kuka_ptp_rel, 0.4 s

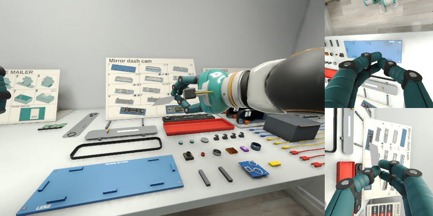R joints 35 61 -43 136 -6 -59 73, 501 -168 196, 94 25 -24, 23 5 97, 0, tips 0 -5 145, 12 7 146, -12 7 146. L joints 66 59 -34 104 101 -99 -46, 424 170 216, -10 -36 -93, 23 90 -37, 0, tips 0 6 145, 12 -3 146, -12 -3 146. Torso joints 486. Base. Head -17 18. Camera 198 -27 266, 91 -28 -31, -29 -96 0

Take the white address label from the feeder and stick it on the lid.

R: PTP_REL {A1 -0.02, A2 0.01, A3 0.00, A4 0.06, A5 -0.02, A6 -0.05, A7 0.00}
L: PTP_REL {A1 -0.02, A2 0.04, A3 0.03, A4 0.08, A5 0.02, A6 0.01, A7 0.04}
SET_base({forward 24.8, left 72.0, turn_left 3.28})
